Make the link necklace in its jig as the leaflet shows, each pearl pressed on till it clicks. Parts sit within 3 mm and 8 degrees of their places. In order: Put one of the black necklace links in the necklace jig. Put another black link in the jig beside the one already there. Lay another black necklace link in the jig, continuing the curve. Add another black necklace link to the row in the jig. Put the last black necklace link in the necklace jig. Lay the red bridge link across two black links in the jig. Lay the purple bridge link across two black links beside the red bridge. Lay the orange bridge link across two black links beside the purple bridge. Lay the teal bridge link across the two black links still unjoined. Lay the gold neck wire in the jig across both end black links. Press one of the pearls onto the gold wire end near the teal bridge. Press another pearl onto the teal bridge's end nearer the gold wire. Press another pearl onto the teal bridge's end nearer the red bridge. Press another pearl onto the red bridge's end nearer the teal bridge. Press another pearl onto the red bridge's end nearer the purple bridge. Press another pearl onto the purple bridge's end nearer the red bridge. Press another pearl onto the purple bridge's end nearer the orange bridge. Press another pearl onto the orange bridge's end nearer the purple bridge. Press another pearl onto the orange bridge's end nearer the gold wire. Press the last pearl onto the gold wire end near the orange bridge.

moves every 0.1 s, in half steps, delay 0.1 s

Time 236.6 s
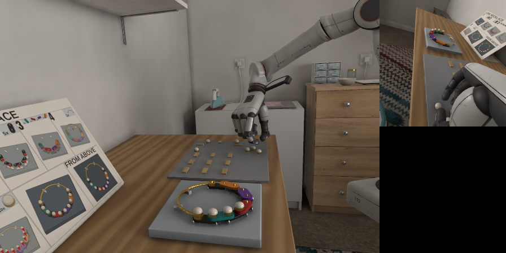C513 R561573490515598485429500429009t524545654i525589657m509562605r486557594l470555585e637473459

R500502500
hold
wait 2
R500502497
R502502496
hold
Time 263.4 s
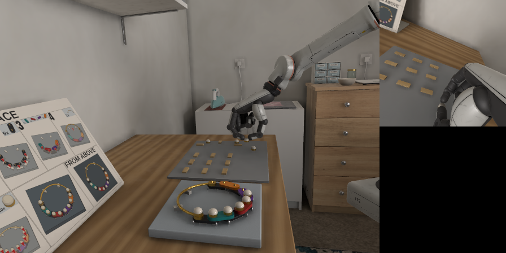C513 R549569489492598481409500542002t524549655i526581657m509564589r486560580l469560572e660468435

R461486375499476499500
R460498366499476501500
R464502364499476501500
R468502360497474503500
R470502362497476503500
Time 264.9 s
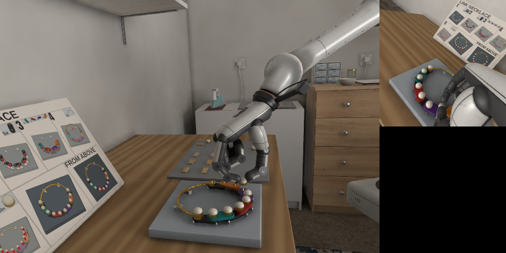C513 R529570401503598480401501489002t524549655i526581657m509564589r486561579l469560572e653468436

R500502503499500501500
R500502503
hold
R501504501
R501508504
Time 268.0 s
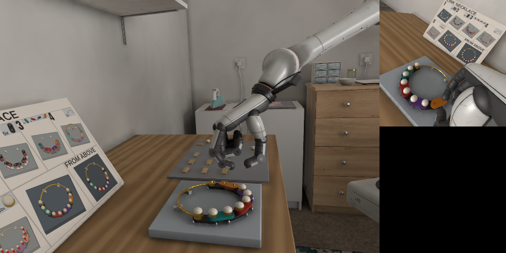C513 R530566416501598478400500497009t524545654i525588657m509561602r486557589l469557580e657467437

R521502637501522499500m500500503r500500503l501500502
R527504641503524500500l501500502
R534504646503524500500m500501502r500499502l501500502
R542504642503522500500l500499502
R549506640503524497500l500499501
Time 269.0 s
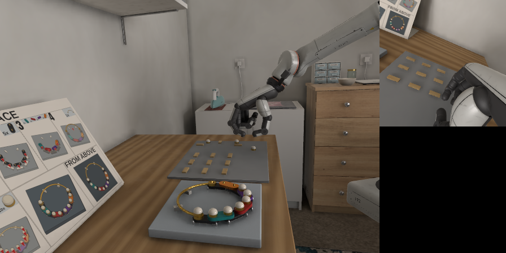C513 R552566488490597479408499539009t524545654i525588657m509562605r486557594l469556584e665468432

R536544554503510497500
R519540526503506497500
R507526510
hold
hold
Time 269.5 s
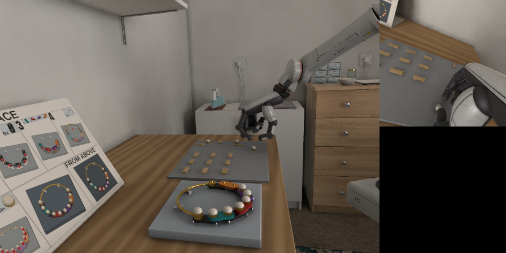C513 R559574498490598481411500545009t524545654i525588657m509562605r486557594l469556584e662468433

hold
R497510500
R493516501
R489520502499500499500
R489520502
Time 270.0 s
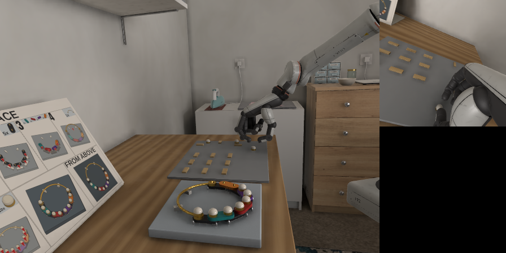C513 R558576498491598481411500545009t524545654i525588657m509562605r486557594l469556584e661468434

R493524501
R499522501
R500518500
R501512499
R501508499
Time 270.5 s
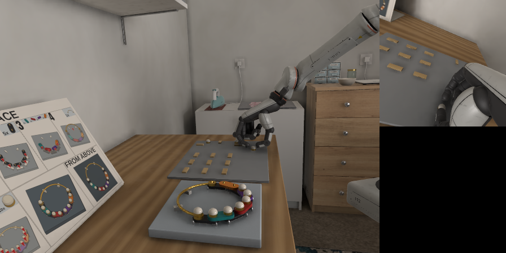C513 R557580499491598481411501545009t524545654i525588657m509562605r486557594l469556584e657467438

hold
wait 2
Rt500505500i500495500
hold
Ri501495500
Rt501503500i501495500
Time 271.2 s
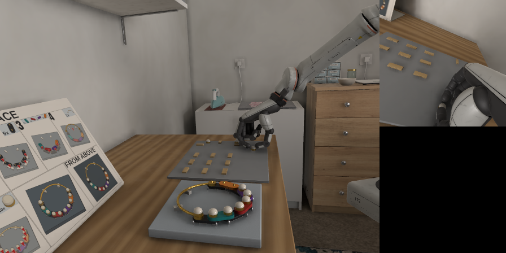C513 R557581498491598481411500545003t524548654i525585657m509562605r486557594l469556584e657467438

Ri501495500
Rt501498500i500499499
Rt500502498i500496497m500500499r499501498l501500499
Rt501507497i501493496m500499495r500500496l501501496
Rt501510496i502492496r500500496
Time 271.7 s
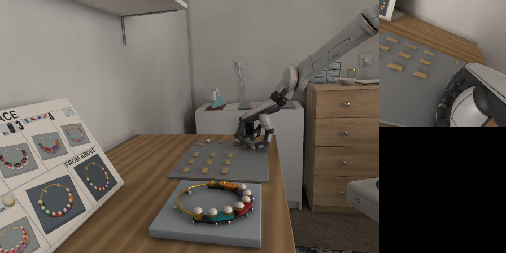C513 R557581498491598481411500545002t525548655i526581656m509562605r486557594l470556584e657467438

Rm500500495r500500496l501501496
Rt500511496i501490496m500500495r500500496l501501497
Rm500500496r500500496l500501497
Rt501510495m500500496r500501496l500501497
Ri502490494m500500496r500501496l500501497
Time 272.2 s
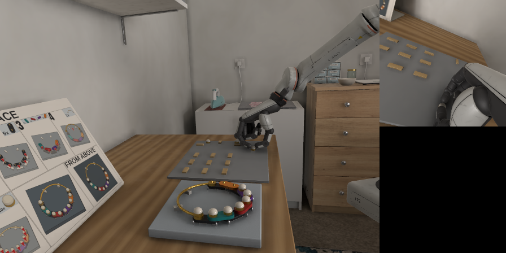C513 R557581498491598481411500545001t524549655i526581657m509561597r486557587l470558578e657467438

Rm500500496r500501496l500501497
R500498500m500501496r499501497l500501497
R500490500
R499470496i502490495m500502498r499502498
R493446487500498500500
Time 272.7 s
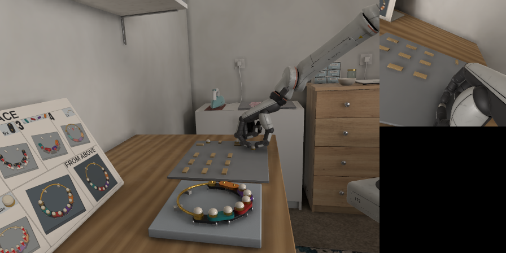C513 R557580499491598481411500545001t524549655i526581657m509562590r486558581l469559573e658467437

R479438462500492500500
R462446429500486500500r500502499
R450466399500482500500
R443486380500478500500
R442498371497476500500
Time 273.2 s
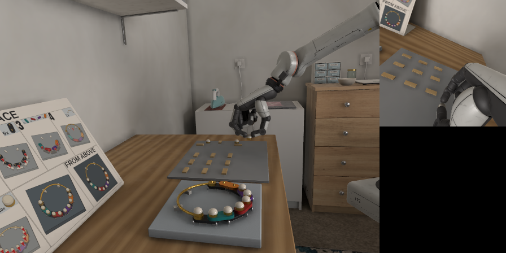C513 R549566485493598481407500537002t524549655i526581657m509564589r486561580l469559573e664468432

R444502366497476500500
R450502367499476501500
R454502362497476503500
R457502363496478504500
R462502366497478503500
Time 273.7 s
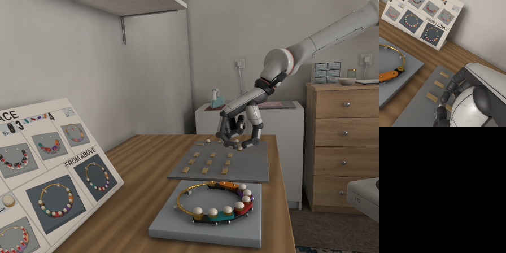C513 R535566449498598481401501516002t524549655i526581657m509564589r486561580l469559573e663468436

R467502367497476503500
R469502370496478501500
R473508386494480503500
R482520413494484503500
R492526447496490501500
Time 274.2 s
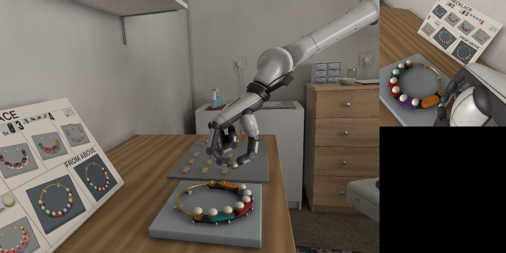C513 R526566416502598481400501496002t524549655i526581657m509564589r486561580l469559573e654468437

R497522476
R499514493
hold
hold
R501502501499500501500
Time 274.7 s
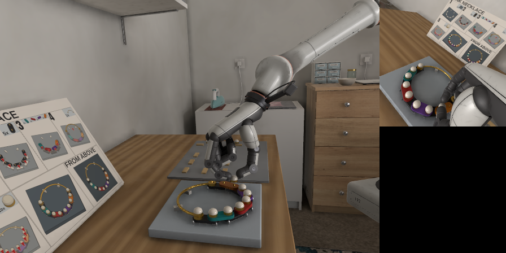C513 R525571408502598480400501491002t524549655i526581657m509564589r486561580l469559573e650468437

hold
hold
R503506503
R501510504
R500512503499500499500
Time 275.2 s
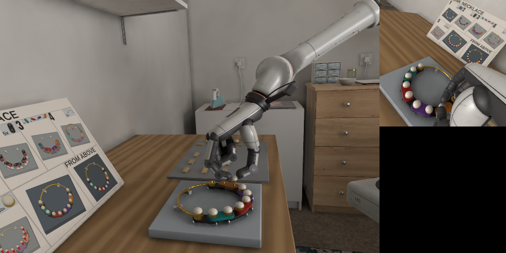C513 R525571408502598479400500491002t524549655i526581657m509564589r486561580l469559573e650468437

R501510501
R501508501
R501510501
R501512501
R501514501
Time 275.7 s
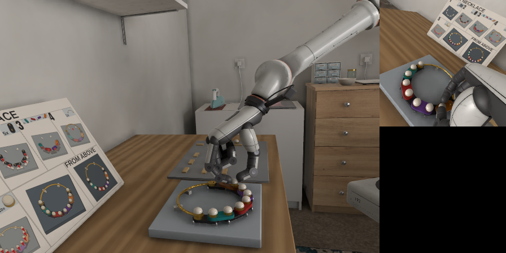C513 R525573409503598479400501491002t524549655i526581657m509564589r486561580l469559573e648468437

R501518501501500499500
R501524501
R503526500
hold
R503516500
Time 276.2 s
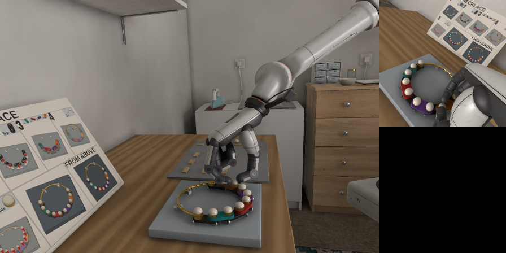C513 R524574409502598479400500492003t525548653i526581656m509564589r486561580l469559573e648468436

R503508500
R503508500
R503508500
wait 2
R503506500t501505499i501495498
R503502500t500499500i500499500
Ri500501500
R501500501t500498500i500502500
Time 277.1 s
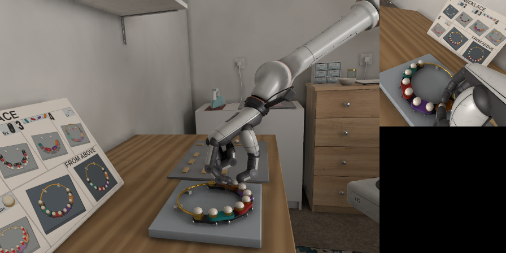C513 R525574409503598479400501492003t525548654i526581657m509564589r486561580l469559573e648468437

R501490501t500497500i500503500
R501478507t500496500i499506500m500499506r500500504l500500503
R507466529500504500500t500499500m500499508r500499506l501497507
R512462557500510500500i499504500m500500508r500495507l500498504
R519474591500516500500m499500508r500497507l501498507
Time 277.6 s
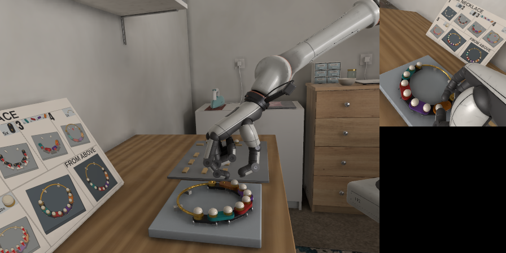C513 R525569411503598479400501493009t525544654i525587657m509563595r486560584l469558576e651468437

R525492621500520500500m499500503r500501505l501499506
R526502634500520500500m500500503r500501505l501498504
R528502638501522499500m500500503l500499502
R528504638501522499500
R530504641504522499500m500500503r500499501
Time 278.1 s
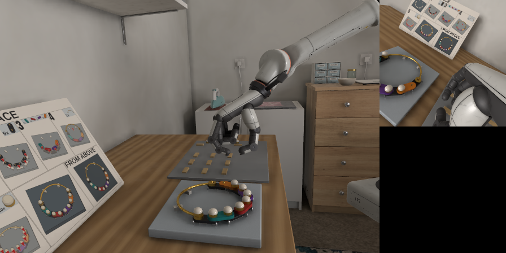C513 R531566442498597478401500511009t525545654i525589657m509562603r486558593l470555584e660467437

R529504640504522499500
R528504638504522499500
R528504638503524497500
R529504640503524497500
R529504637504522499500
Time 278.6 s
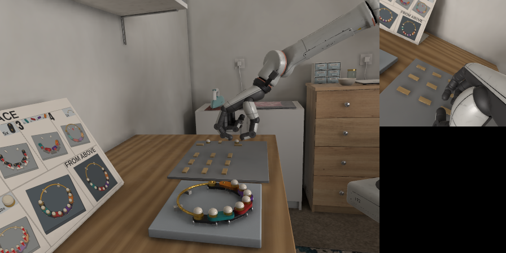C513 R539566479493597479405500531009t525545654i525589657m509562605r486557594l469555584e658467437

R529506637504522499500
R528508638503522500500
R525516627503522500500
R520530598504518499500
R513542564504512499500
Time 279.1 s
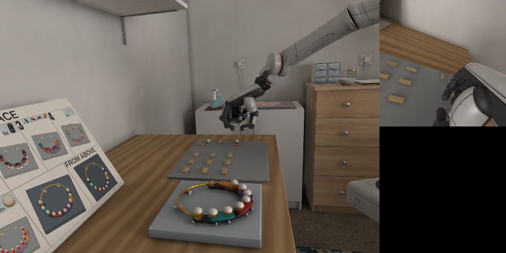C513 R546567515489597480413500550009t525545654i525589657m509562605r486557594l469555584e650468446

R507536531
R502524511
R500512500
hold
hold
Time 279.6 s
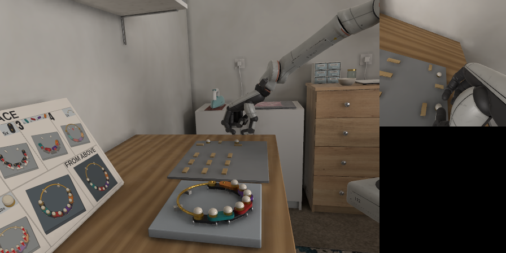C513 R548574524489598482416500554009t525545654i525589657m509562605r486557594l469555584e646469451

hold
R497508500
R493514501
R489520502499500499500
R487522504
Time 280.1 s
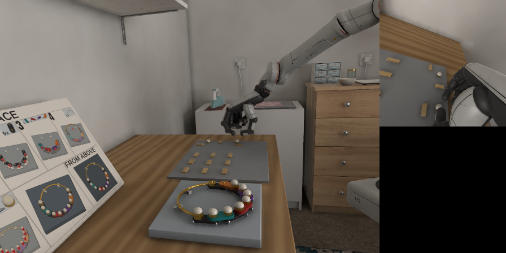C513 R547575524489598483416500554009t525545654i525589657m509562605r486557594l469555584e646469451

R491524503
R499520501
R501516499
R501512499
hold
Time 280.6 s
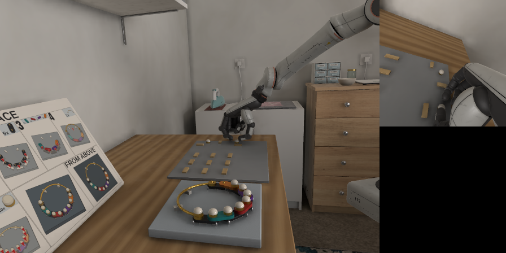C513 R546580525489598482416501554009t525545654i525589657m509562605r486557594l469555584e643471455

hold
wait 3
R501500499
hold
hold
R501502499
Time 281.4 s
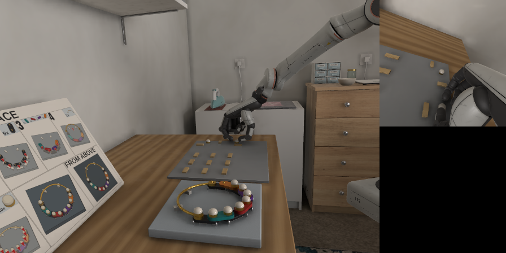C513 R546581525489598482416501554009t525545654i525589657m509562605r486557594l469555584e643471455

hold
Rt499502501i500497500
Rt500504501i501495500
Rt500504500i501495500
Rt500504500i501495500
Ri500495500
Rt500503500i500495500
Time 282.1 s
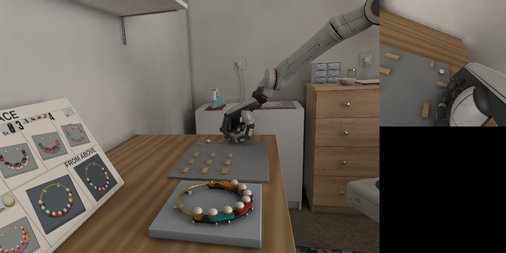C513 R546581525489598482416501554001t524550655i526583657m509562605r486557594l469555584e643471455

Rt500500499i500498499
Rt501504497i501495496m500500497r500500497l501501498
Rt501508495i502492494m500499495r500500496l501501496
Rt501510495i501491495r500500496
Ri501491496m500500495r500500496l501501496
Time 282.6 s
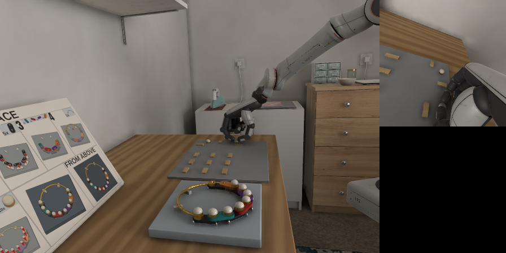C513 R546581525489598482416501554001t524549655i526581656m509562601r486557590l470556581e643471455

Rm500500495r500500496l501501497
Rm500500496r500501496l501501497
Rm500500496r500501496l500501497
Rm500500496r499501496l500501497
R501500499m500500496r499501496l500501497
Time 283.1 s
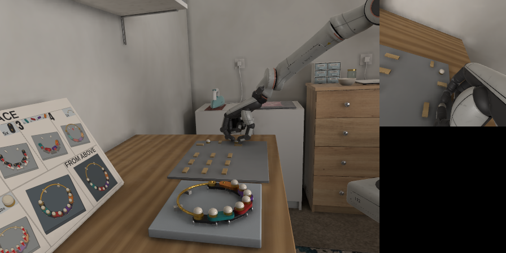C513 R546581525489598482416501554001t524549655i526581657m509562594r486558584l470558576e643471455

R501492499m500501496l500501497
R500478497r500502498l500501498
R498456489500498500500t501509496i501492496m500502498r500502498
R494438470500496500500t501506498i501495498
R485440434500490500500r499502499
